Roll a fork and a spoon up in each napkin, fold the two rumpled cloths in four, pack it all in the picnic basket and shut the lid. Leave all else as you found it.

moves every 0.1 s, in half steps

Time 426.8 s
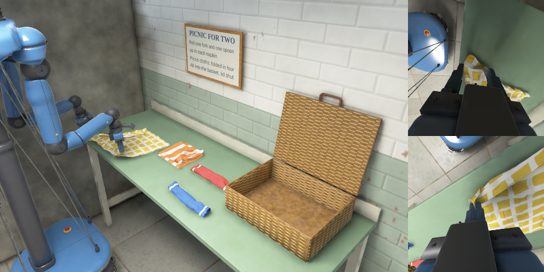C528 R377722631505600505461498592002e322676569 L311726696518597516571476566055e237674639

L488508498520504475504
L488508496520504475500
L486506496522504475503
L486506496522504475500
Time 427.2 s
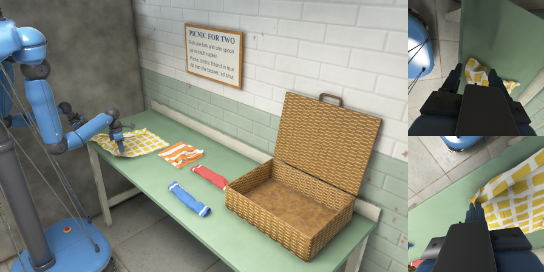C528 R378722631505600505461498592002e322676569 L309727695536588530566453558062e224669629

L486506496522504477503
L486506496522504477500
L488504496520504475503
L488506496520504477500
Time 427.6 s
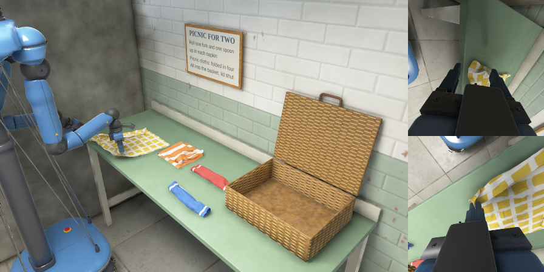C528 R377722631505600505461498592002e322676569 L306728694551576540559436549068e216664620

L490508497519504479500
L494516499514502484500
L498526502510500489500
L503532505
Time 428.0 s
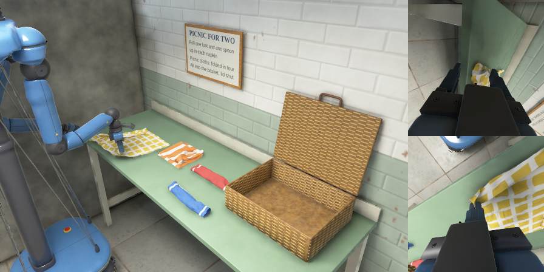C528 R377722631506600505461498592002e322676569 L304731694561563548550422539068e215662617

L505534507
L505530505
L505522505
L502518502
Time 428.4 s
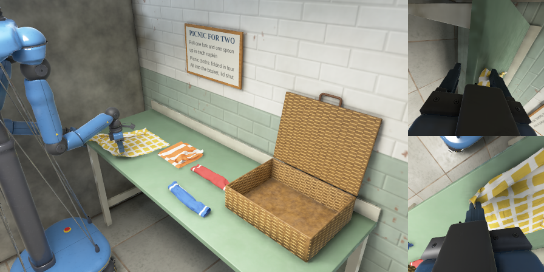C528 R378722632505600505461498592002e322676569 L305739695562562548549421538068e218664619

L502514502
L502510500
L502506500
L500504500
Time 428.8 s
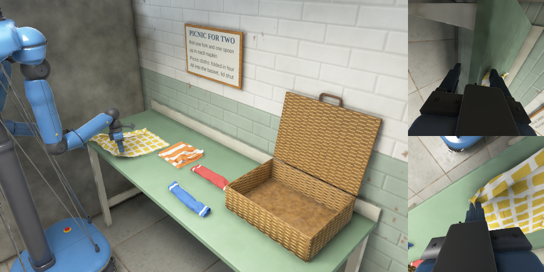C528 R377722631505600505461498592002e322676569 L306741695562562548549421538068e219665620

hold
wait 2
L500500500
L500502500
L500504500
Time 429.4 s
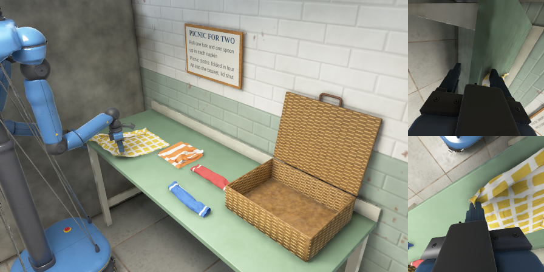C528 R377722631505600505461498592002e322676569 L306742695562562548549421538068e219665620

L500504500
L500504500
L500504500
L498504498
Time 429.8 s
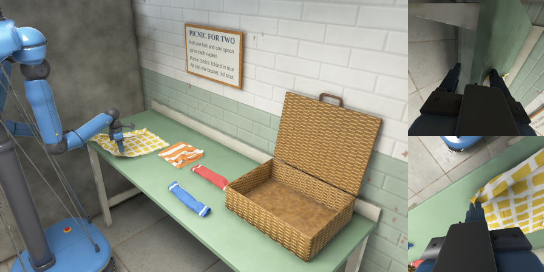C528 R377722631506600505461498592002e322676569 L306742695562561549549421538069e219665620

L495504495
L491504493
L489504490
L489504490
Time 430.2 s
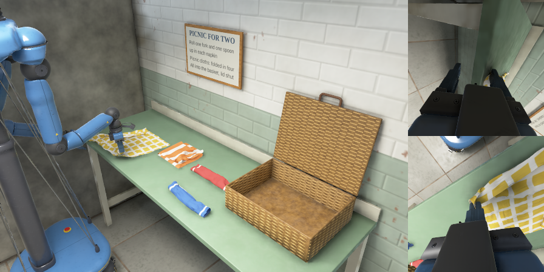C528 R378722631505600505461498592002e322676569 L305743694562561549548421538069e218664619

L489504490
L489504492
L489504492
L489504490
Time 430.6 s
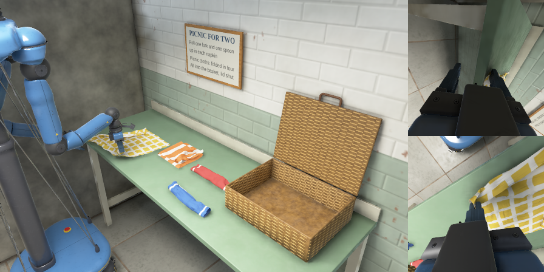C528 R377722631505600505461498592002e322676569 L303743693562561549548421538069e217663618

L489504490
L489504490
L489504490
L491504493
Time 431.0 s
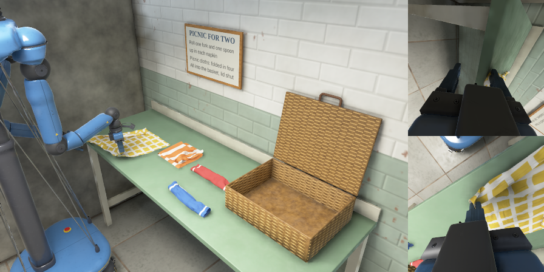C528 R377722631505600505461498592002e322676569 L301743691562561549548421537069e215662617

hold
hold
hold
hold
L500498500500500500495
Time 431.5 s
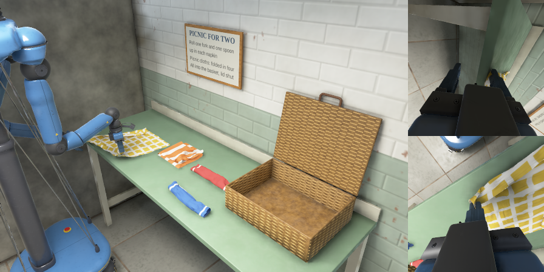C528 R378722631505600505461498592002e322676569 L300742690562561549548421537069e215662617

L500496500
L500494502498500502495
L500492502498500502495
L504492503
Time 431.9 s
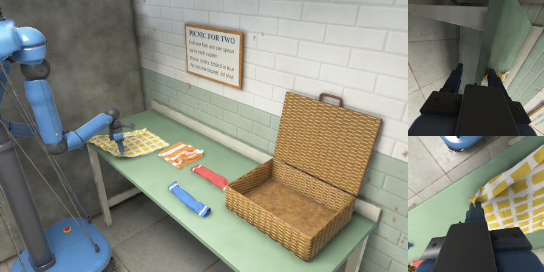C528 R377722631505600505461498592002e322676569 L301741691562562548548421538059e215662616

L506492503500500500495
L505490505
L505490505500500500495
L506490503
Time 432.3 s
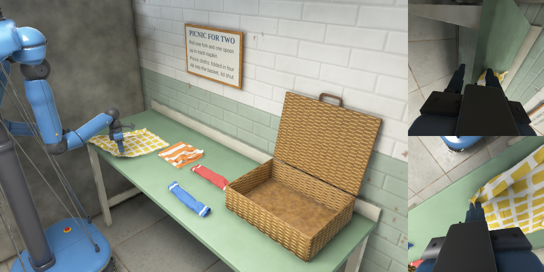C528 R377722631505600505461498592002e322676569 L302739692562562548549421538049e215662616

L504488503500500500495
L504488503
L504490503500500500495
L504492503
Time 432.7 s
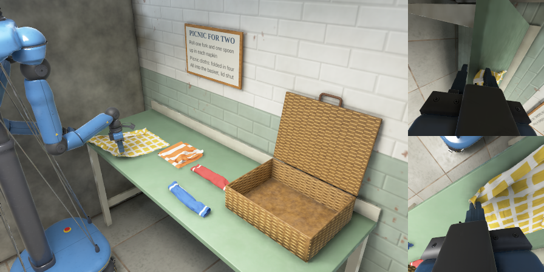C528 R377722631505600505461498592002e322676569 L303737692562562548549421538039e215662617

L504494503500500500495
L504494503
L504494503500500500495
L502496502
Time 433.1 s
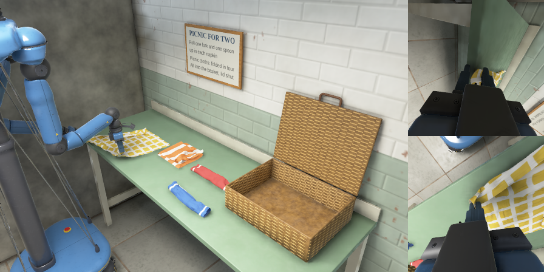C528 R378722631505600505461498592002e322676569 L304736693562562548549421538029e215662617

L502496502502500500495
hold
L500498500500500500495
L500500500
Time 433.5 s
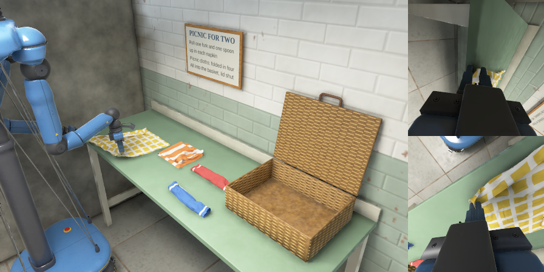C528 R377722631505600505461498592002e322676569 L304735693562562548549421538019e214662617

L500500500500500500495
hold
L502498502500500500495
hold
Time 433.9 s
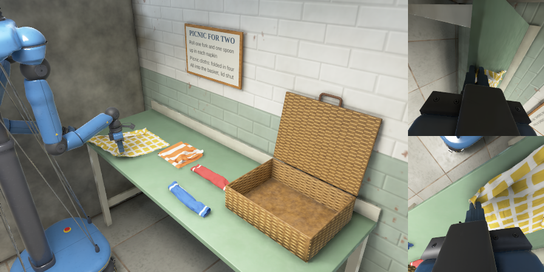C528 R377722631506600505461498592002e322676569 L303736692562562548549422538009e214662617

L506496503500500498497
hold
L505494505502500498497
hold
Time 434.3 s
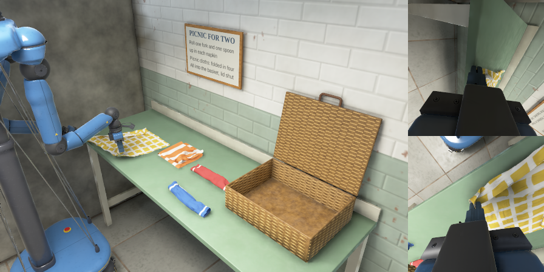C528 R377722631506600505461498592002e322676569 L303735693562561549548421538002e214662617

hold
hold
L502502500
L502500500500502500505
L502494500
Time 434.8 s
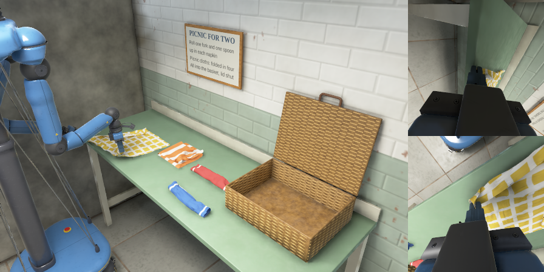C528 R377722631506600505461498592002e322676569 L303735693562561548549421537002e214662617

L502488498498500502500
L505486497495500505500
L508482499495500507500
L512480502493500509500
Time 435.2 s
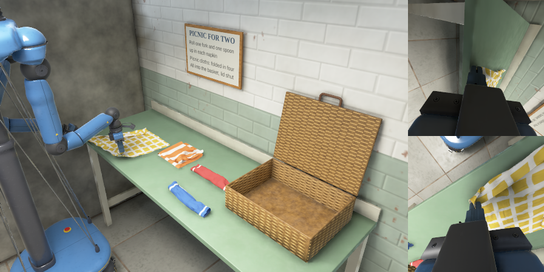C528 R378722631505600505461498592002e322676569 L305732692560565547551424539002e213662618

L512478502492500511500
L512478502492500511500
L514478502492500511500
L512482502493500509500
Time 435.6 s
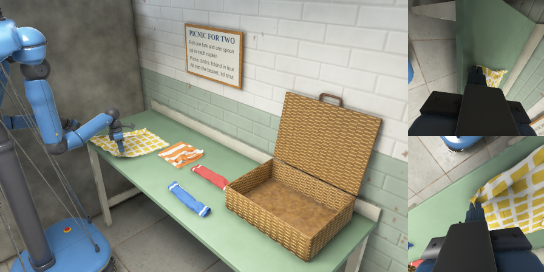C528 R378722631505600505461498592002e322676569 L307727693555572542557431544002e214663622

L506488501495500505500
hold
L502498500
hold
